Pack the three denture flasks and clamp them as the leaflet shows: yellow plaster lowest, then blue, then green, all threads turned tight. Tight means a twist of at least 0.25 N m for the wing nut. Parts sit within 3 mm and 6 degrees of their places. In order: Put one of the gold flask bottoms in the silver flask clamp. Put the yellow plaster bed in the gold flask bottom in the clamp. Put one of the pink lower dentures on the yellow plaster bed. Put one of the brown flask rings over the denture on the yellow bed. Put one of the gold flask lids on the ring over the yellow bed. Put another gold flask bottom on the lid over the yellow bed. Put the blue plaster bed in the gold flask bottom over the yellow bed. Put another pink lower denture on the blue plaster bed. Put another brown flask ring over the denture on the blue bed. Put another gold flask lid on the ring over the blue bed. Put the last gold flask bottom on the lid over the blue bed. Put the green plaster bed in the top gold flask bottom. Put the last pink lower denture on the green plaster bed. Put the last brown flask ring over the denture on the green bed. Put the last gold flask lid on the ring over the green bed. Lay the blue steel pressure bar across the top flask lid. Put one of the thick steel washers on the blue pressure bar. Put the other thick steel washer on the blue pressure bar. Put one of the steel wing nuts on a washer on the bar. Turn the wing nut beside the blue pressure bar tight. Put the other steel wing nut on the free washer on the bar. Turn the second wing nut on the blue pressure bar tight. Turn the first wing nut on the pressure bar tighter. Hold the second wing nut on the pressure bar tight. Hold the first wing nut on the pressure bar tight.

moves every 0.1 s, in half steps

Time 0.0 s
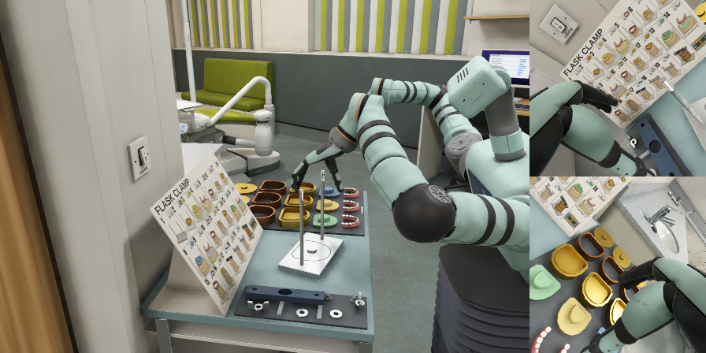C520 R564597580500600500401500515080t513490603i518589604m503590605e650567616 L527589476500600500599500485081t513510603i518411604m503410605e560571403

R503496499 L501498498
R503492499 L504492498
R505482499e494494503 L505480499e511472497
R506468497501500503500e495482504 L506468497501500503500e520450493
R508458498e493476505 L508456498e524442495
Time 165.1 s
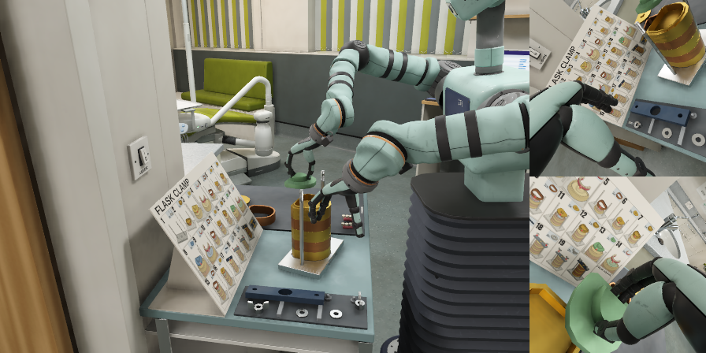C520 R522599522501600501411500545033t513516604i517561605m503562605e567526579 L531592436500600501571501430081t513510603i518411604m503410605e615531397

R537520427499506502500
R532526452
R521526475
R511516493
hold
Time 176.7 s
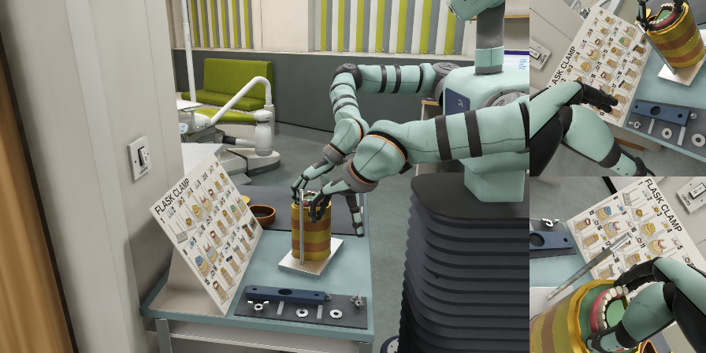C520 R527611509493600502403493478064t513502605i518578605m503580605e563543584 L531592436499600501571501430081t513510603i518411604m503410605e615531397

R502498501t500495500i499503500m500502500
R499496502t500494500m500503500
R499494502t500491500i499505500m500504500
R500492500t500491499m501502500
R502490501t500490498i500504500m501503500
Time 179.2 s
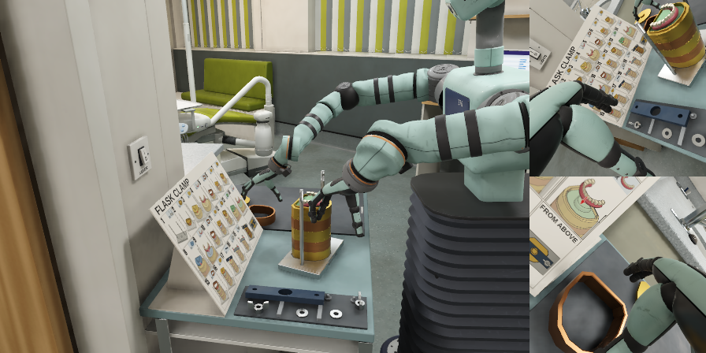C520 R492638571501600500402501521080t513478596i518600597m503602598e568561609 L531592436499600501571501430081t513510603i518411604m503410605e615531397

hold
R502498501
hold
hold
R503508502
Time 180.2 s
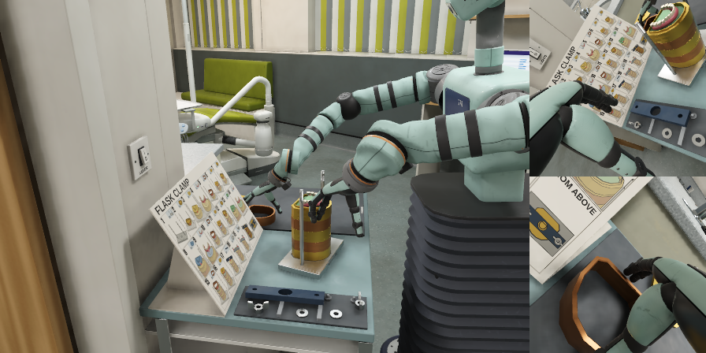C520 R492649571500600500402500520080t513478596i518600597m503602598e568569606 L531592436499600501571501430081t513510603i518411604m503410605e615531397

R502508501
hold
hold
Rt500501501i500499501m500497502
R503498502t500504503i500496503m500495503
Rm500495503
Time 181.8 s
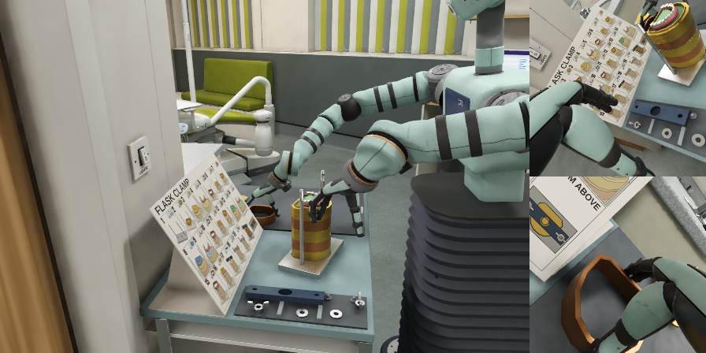C520 R492650571500600500402500520080t512486602i518600598m503596602e568570605 L532592436499600501571501430081t513510603i518411604m503410605e615531397

Rt501519503i499489504m500493501
Rt501531503i499482506m500488502
Rt501534502i499481505m500486502
Rt500531502m500486502
Rt500529502m500485502
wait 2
R502492501
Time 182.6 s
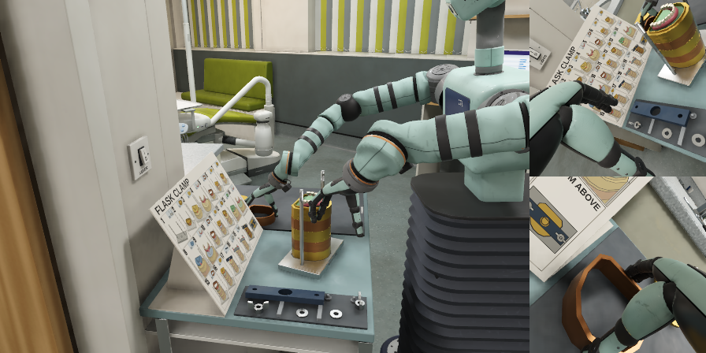C520 R492650571500600500402500520080t513492603i517595600m503595602e568570605 L531592436499600501571501430081t513510603i518411604m503410605e615531397

R503486502
R503472502e495478504
R506454501
R519432499500502500500
R535418495500506500500
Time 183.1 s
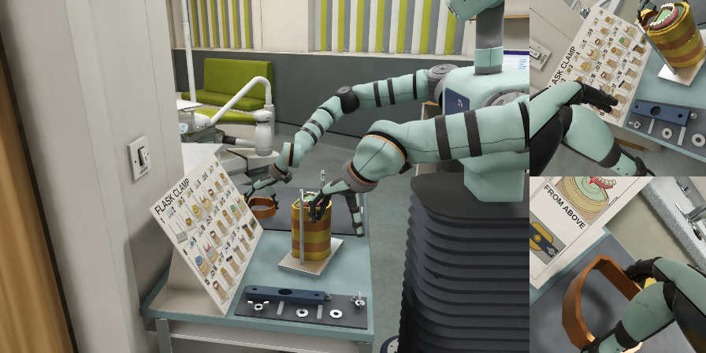C520 R494640571500600500402500521080t512492603i517595600m503595602e568562610 L531592436499600501571501430081t513510603i518411604m503410605e615531397

R547414483500508500500
R550418464500510500500e498442508
R545424445501510498500t499531501i500483504m501485502e491448483
R538430430499510497500e485456462
R531434421499510497500
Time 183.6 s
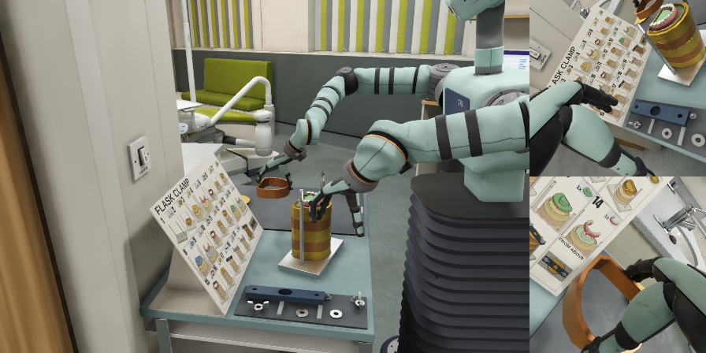C520 R505620559499600499405499530080t512492603i518596599m503595602e567547610 L531592436499600501571501430081t513510603i518411604m503410605e615531397

R530436420500512500500
R531436418500512500500
R532438419500510500500
R533444418500510500500
R534448416500510500500
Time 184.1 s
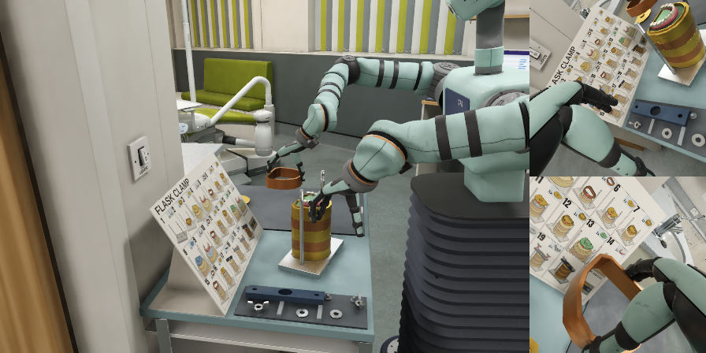C520 R513604536499600499408499540080t512493603i518596599m504596602e564537593 L531592436499600501571501430081t513510603i518411604m503410605e615531397

R540456414500510500500t500529501m500483502
R546470416500510500500
R554492425500508500500
R556510438
R542522462
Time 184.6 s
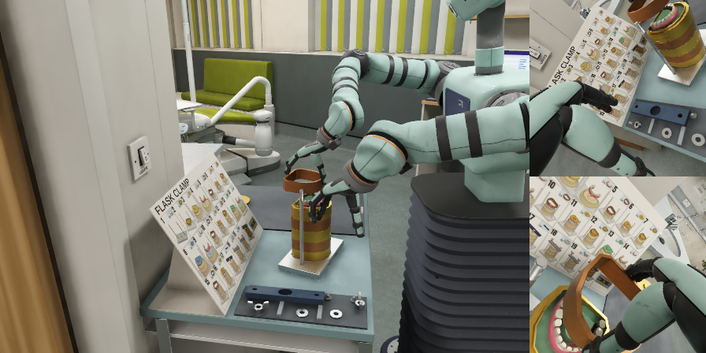C520 R526599514499600500412499547080t512493603i518596599m504596602e566532573 L532592436499600501571501430081t513510603i518411604m503410605e615531397

R526526483
R512514495
R504502500
hold
hold
R503498502
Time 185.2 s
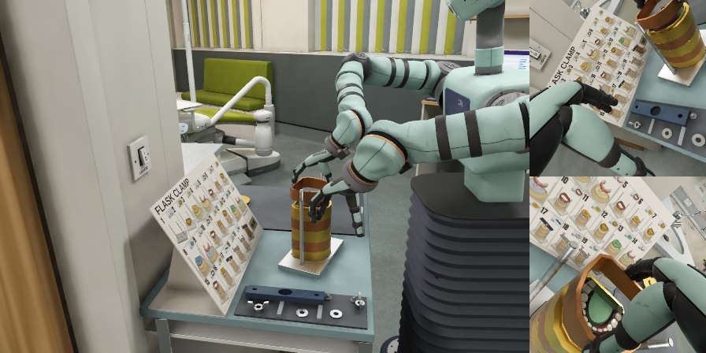C520 R529604512499600500412500547080t512493603i518596599m504596602e566534570 L531592436499600501571501430081t513510603i518411604m503410605e615531397

R505500503
R505506503498500499500
R503512502
R502514501t500528501i500481505
R502514501
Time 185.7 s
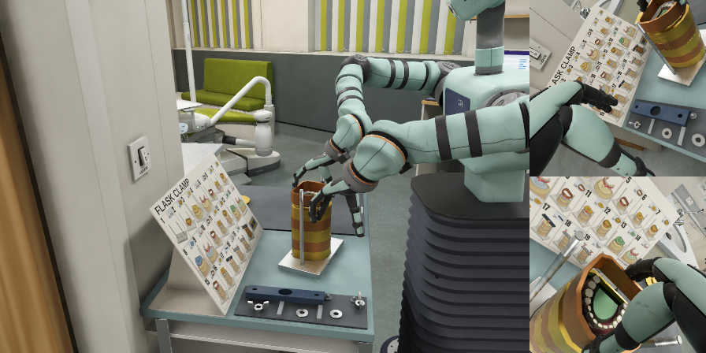C520 R529607512500600499412500547080t512493603i518596599m504596602e566536570 L531592436499600501571501430081t513510603i518411604m503410605e615531397

R503512502
R503510502
R503504502
hold
hold
Rt500521502i499486504m500487502
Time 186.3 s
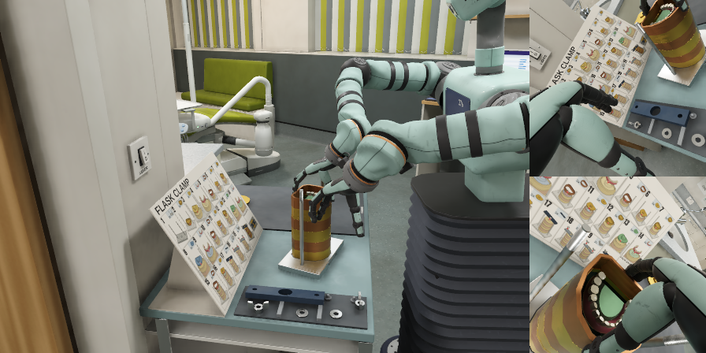C520 R530609511500600499412500547080t512492603i518597599m504597601e566537569 L532592436499600501571501430081t513510603i518411604m503410605e614531397

Rt500507501i500495502m500496501
Rt500499500i500501500m500501500
Rt500499500i500501499m500501499
Rt500498500i500501499m500501499
Rt500499500i500502498m500502498
Rt500496499i500506496m500506496
Rt501489494i500510493m500507495
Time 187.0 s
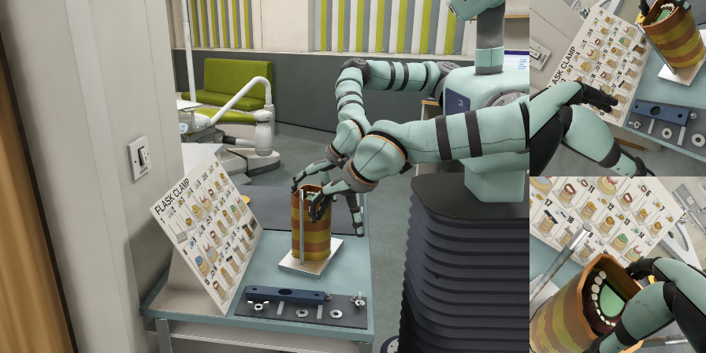C520 R530610511500600499412500547080t512487602i518602595m504602598e566537569 L532592436499600501571501430081t513510603i518411604m503410605e615531397

Rt501487493i500508495m500504497
Rt500493496i500503498m500500499
R501494503t500499499i499499501m500497502
R502478504i499497503m500496503
R501460505i500498502m500498502
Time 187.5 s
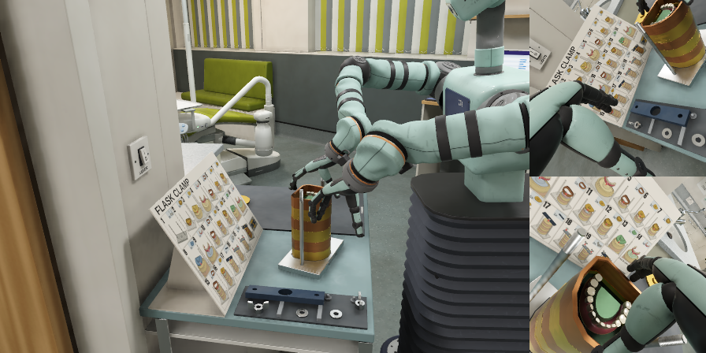C520 R529607512500600499412500547080t512478597i518606593m504601598e566536570 L531592436499600501571501430081t513510603i518411604m503410605e615531397

R492454518t500507503i500493505m500494504
R478458538500498500500t500509505i500488508m500489507
R461468563500494500500i500487508
R447476580500490500500i500489507m500494503
R442486589500490500500t500504502i500494503m500497501
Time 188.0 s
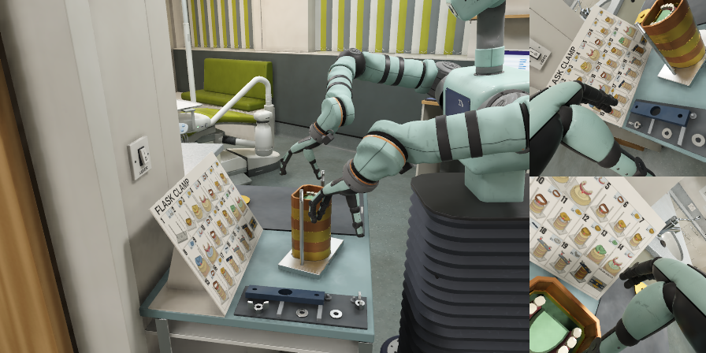C520 R519598527500600499409500542080t512487602i518592603m504591605e565532583 L531592436499600501571501430081t513510603i518411604m503410605e614531397

R443496592502490501500i500498501
R444506590502488501500i500497501
R445514588500488500500
R444516590500490500500
R446518591500490500500
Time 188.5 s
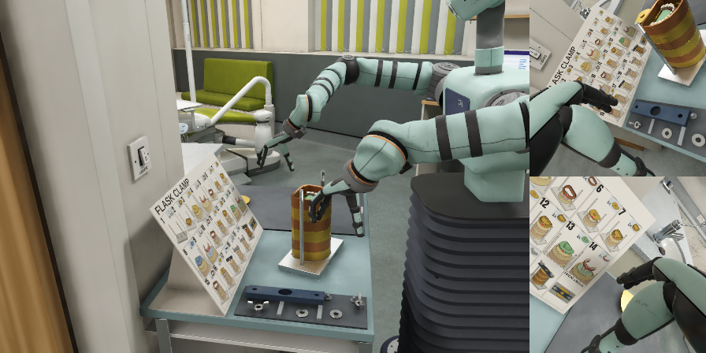C520 R503602551501600499405501532080t512489603i518586605m504590605e566538603 L531592436499600501571501430081t513510603i518411604m503410605e615531397

R446518591499488502500
R446518591501488503500
R447526589502490501500
R447532585500490500500
R449536581499492502500e502534508
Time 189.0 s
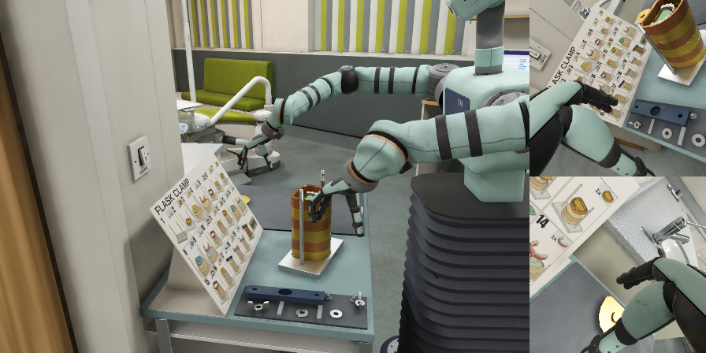C520 R487610576501600500402501522080t512489603i518586605m504590605e569548614 L531592436499600501571501430081t513510603i518411604m503410605e615531397

R456540572
R470536552501498503500
R485530530
R496516511
R501502503
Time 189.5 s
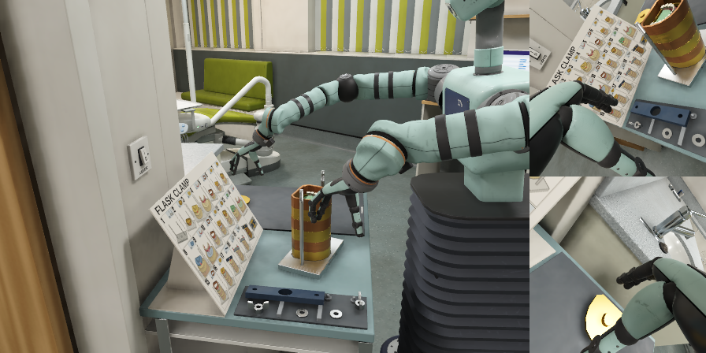C520 R481618586500600500402500520080t512489603i518586605m504590605e569555614 L531592436499600501571501430081t513510603i518411604m503410605e615531397

hold
hold
R502504501 L501502503
R502518501498500499500e499540502 L501514503499500497500e491520499
R503534499e498570511 L502530501e492530502
R502548501e495582513 L501544503e492536502
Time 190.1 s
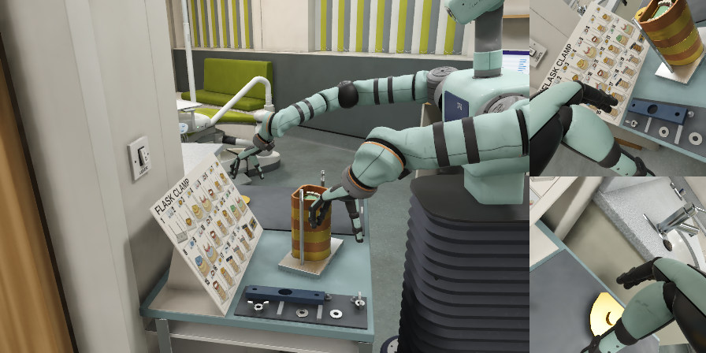C520 R481623585501600500402501520080t512489603i518586605m504590605e568563615 L532597436501600500571500430081t513510603i518411604m503410605e614535397

R501550503500500500500e496580511 L499548502e491534504
R502544501e494570510 L502542501e492528507
R503536502500500500500e493562512 L504534500e493520508
R503534502e493562512 L506534501e492520509
R503536502e493564512 L503534502e490522510
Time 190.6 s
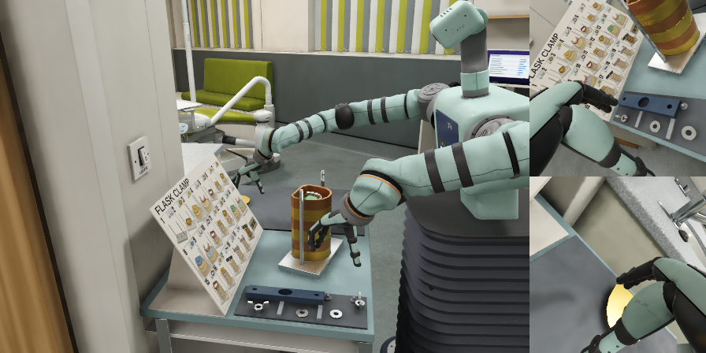C520 R480636585501600500402501520080t512489603i518586605m504590605e567582619 L531609436500600500571500430081t513510603i518411604m503410605e612541399

R502534501e493566512 L503534502e490522510
R503530499e492568509 L503532502e494524510
R504522500e493568512 L504524500e497522512
R503506502501500503500e495554509 Le501516510
R502494501e498528499 L506496501501500503500
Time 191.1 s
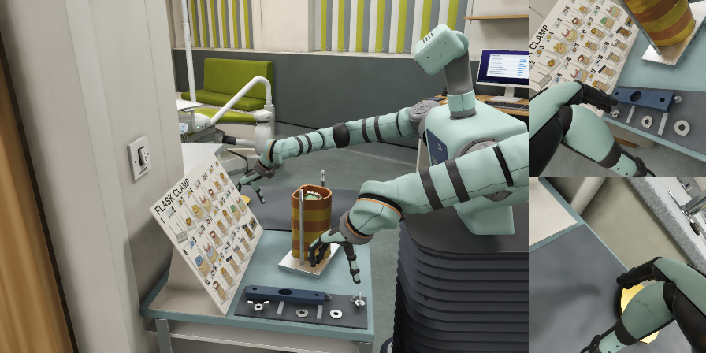C520 R480644586500600500402500520080t512489603i518586605m504590605e566599623 L531618436501600500571500430081t513510603i518411604m503410605e612545403

Re500508493
L505496499500500500500
L503500499
R502500501
Ri500503499m500499500
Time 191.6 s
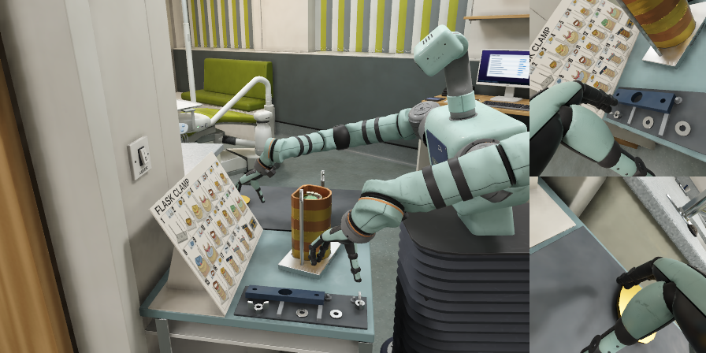C520 R481643585500600500402500520080t512489603i518586605m504590605e566600623 L531617436500600501571501430081t513510603i518411604m503410605e612545403

Ri499503499m499487500
Ri497503499m500460488
Ri496502499m501453471
Rm502463460
Ri498500500m502484468
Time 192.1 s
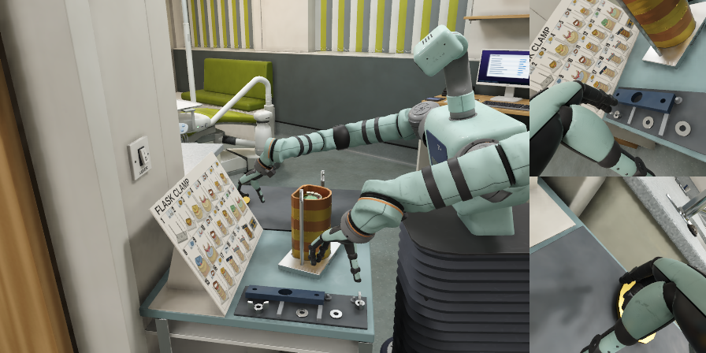C520 R481643585500600500402500520063t512490603i514589604m504541579e566600623 L531617436500600501571501430081t513510603i518411604m503410605e612545403

hold
hold
hold
R500484504t500508500i499495501
R496470511t500512497i499490499
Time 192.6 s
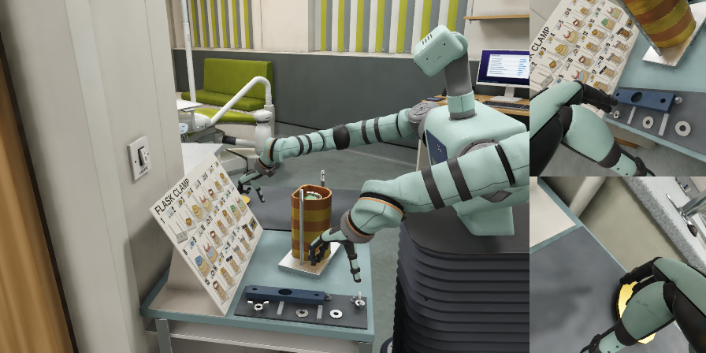C520 R480642586500600500402500520058t513491604i513588604m506537563e566600623 L531617436500600501571501430081t513510603i518411604m503410605e612545403

R488464530t500515491i500489496
R478468547t500513487i500488488
R471478559t500511490i500489488
R466494563t500508494i500490491
R467514562t500503498i500497497
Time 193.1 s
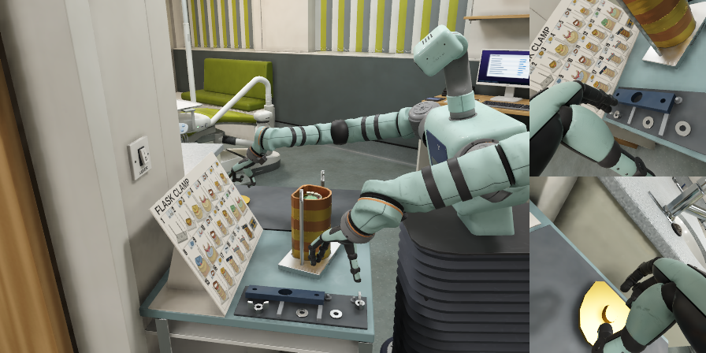C520 R473636598501600500402501520028t513512592i513568592m506537563e565595623 L531617436500600500571501430081t513510603i518411604m503410605e612545403

R472528553t500503499i500497499
R484532532i500498499
R494528515t501507498i501494498m500500498
R500514504t500501500i500498500m500499500
R502502501t501505499i501494499m500499498
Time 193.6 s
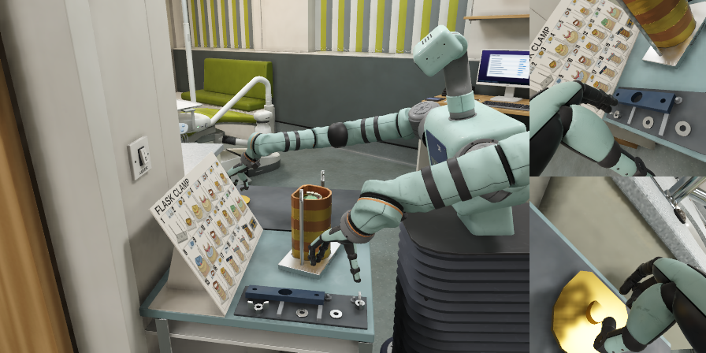C520 R468643606500600500402500520020t513517590i514563590m506537562e564597620 L531617436500600500571501430081t513510603i518411604m503410605e612545403

Rt500497501i500502501m500500501
hold
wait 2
R504498500
hold
hold
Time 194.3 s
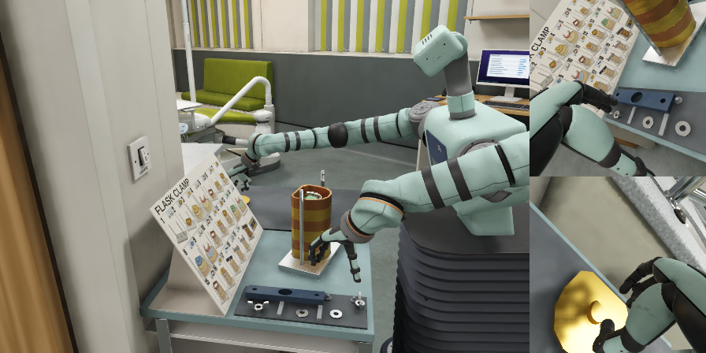C520 R468643606500600500402500520024t513514591i514564591m506537562e564597620 L531617436500600501571501430081t513510603i518411604m503410605e612545403

R503508502
R503520502
R503530502
R503534502
R503526499
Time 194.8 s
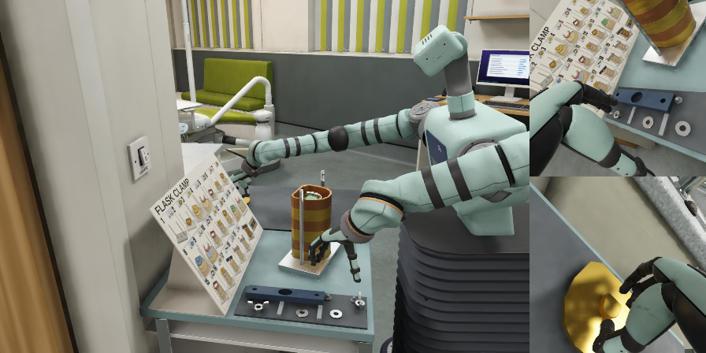C520 R468651606500600500402500520024t513514591i514564591m506537562e564600619 L531617436500600500571501430081t513510603i518411604m503410605e612545403

R503518499
R503508502
hold
hold
Rt500503500i500497501
Rt500505500i500495501
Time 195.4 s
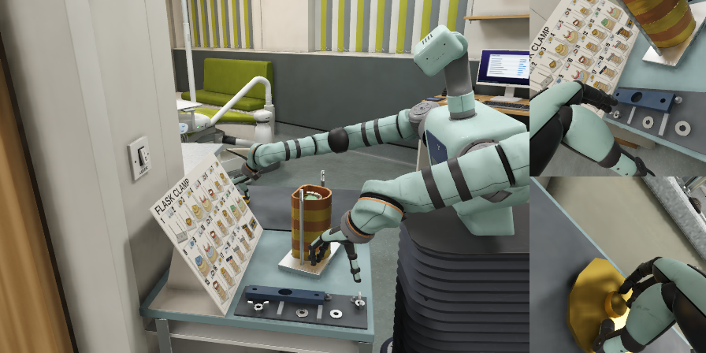C520 R468653606500600500402500520022t513515591i514563591m506537562e564601618 L531617436500600501571501430081t513510603i518411604m503410605e612545403

Ri500495500
Ri501495500
Ri501495500
Rt501502499i501495500
Rt501502500i500495501
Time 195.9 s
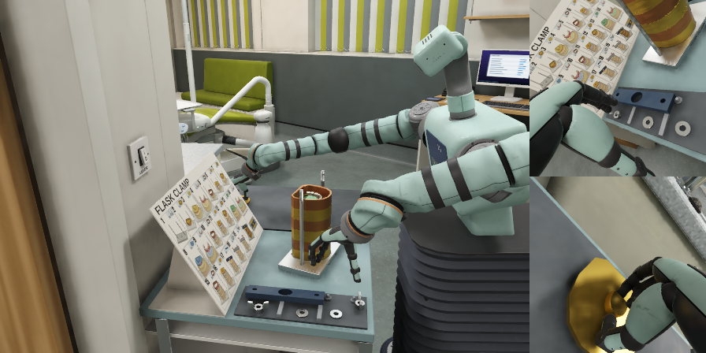C520 R468653606500600500402500520014t514520590i515556591m506537562e564601618 L531617436500600501571501430081t513510603i518411604m503410605e612545403

Rt501503500i499500500
Rt500503500
Rt500504500i500501500
Rt500501500i500499500
Rt500502499i501495499m500500499
Rt500505497i501492497m500500497
Rt501508496i502490496
Rm500500497
Rt501509497m500500497
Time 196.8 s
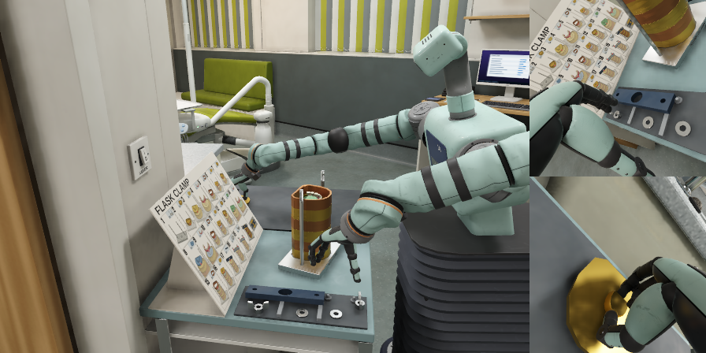C520 R468653606500600500402500520010t515523590i515555591m506537559e564601618 L531617436500600500571501430081t513510603i518411604m503410605e612545403

hold
Rm500500497
hold
R503494499
R505478499m500500498
R508458493
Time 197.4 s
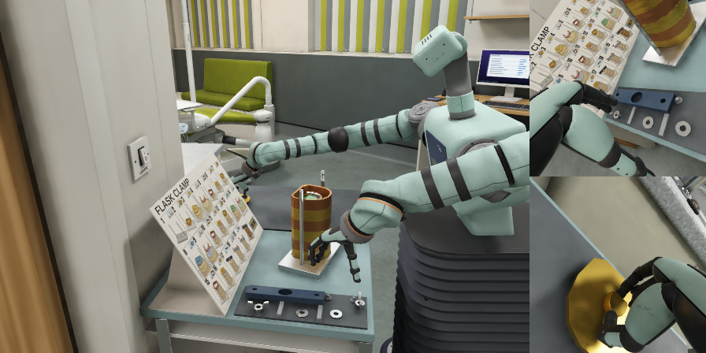C520 R469650606500600500402500520010t515523591i515555592m506537555e564601619 L531617436500600500571500430081t513510603i518411604m503410605e612545403

R518442476
R532430456500504500500m500501498e504478521
R543430442500506500500e503476518
R548434433500506500500
R550438429500508500500
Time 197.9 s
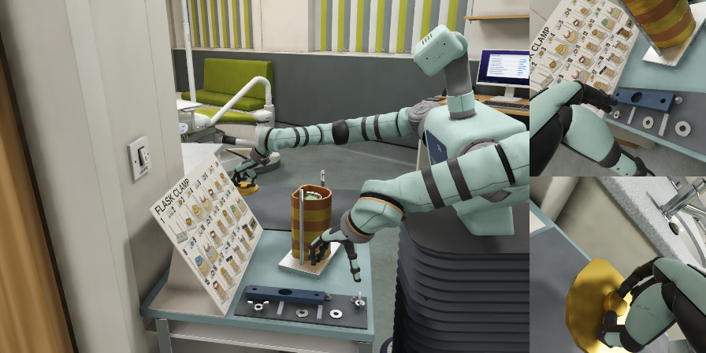C520 R478634592499600500403499525010t515523591i515555592m506538553e566596625 L531617436500600501571501430081t513510603i518411604m503410605e612544403

R551442428498508499500
R552444426499508497500
R551446423499508497500
R552448421499508497500
R552448421500508500500
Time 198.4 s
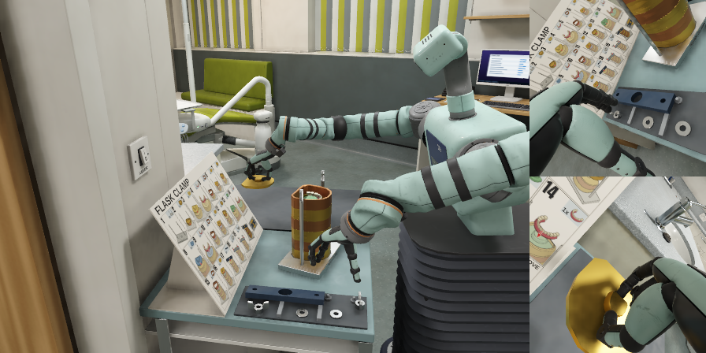C520 R492620571499600500405500532010t515523591i515555592m506538553e563591621 L531617436500600500571500430081t513510603i518411604m503410605e612545403

R549450419500508500500
R547452418499508497500
R545450417499508497500
R546450416500508500500
R544450415500508500500
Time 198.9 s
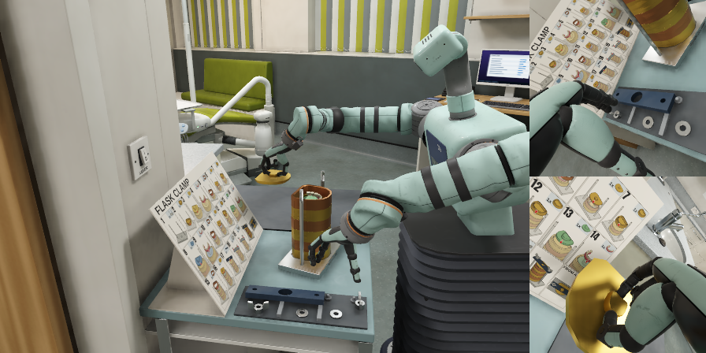C520 R504608548499600500408499540010t515523591i515555592m506538553e556580608 L531617436500600500571500430081t513510603i518411604m503410605e612545403

R542450415500508500500
R543454416498508499500
R546458416498508499500
R552468417500506500500e504430424
R559478421500506500500e512426426
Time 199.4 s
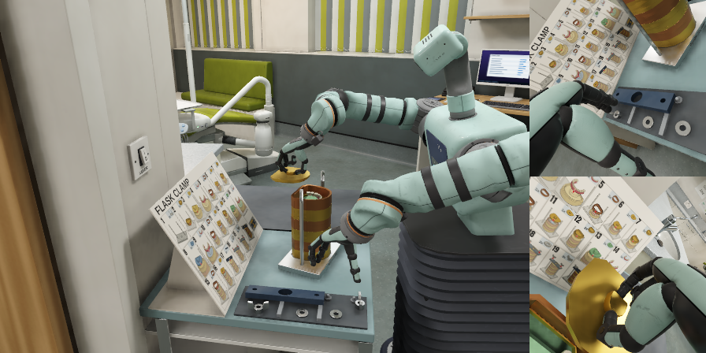C520 R517598524499600500411499546010t515523591i515555592m506538553e554562588 L531617436500600500571500430081t513510603i518411604m503410605e612544403

R563494430e514444435
R561510443e512470447
R544520463e506492462
R527522481e502500476
R513512494
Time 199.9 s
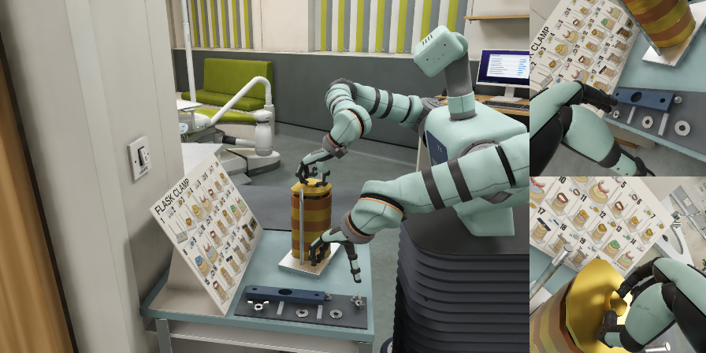C520 R528603512500600500412500547010t515523591i515555592m506538553e557553576 L531617436500600501571500430081t513510603i518411604m503410605e612545403

hold
hold
hold
hold
hold
R502496504
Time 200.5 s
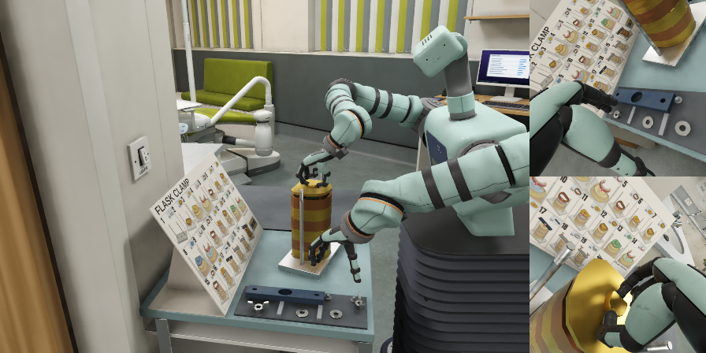C520 R528603512500600500412500547010t515523591i515555592m506538553e557553576 L531617436500600501571501430081t513510603i518411604m503410605e612545403

hold
hold
hold
R501496503
R501500503501500503500
R501504503
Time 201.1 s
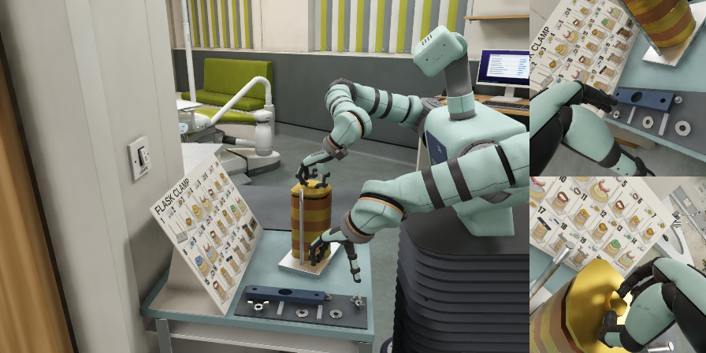C520 R528604512499600500412499547010t515523591i515555592m506538553e557553576 L531617436500600501571501430081t513510603i518411604m503410605e612545403

R503506502
R503508502
R503506502
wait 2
R502500501t501507498i501493497
Rt500502499i500497499
Rt500499500i500501500
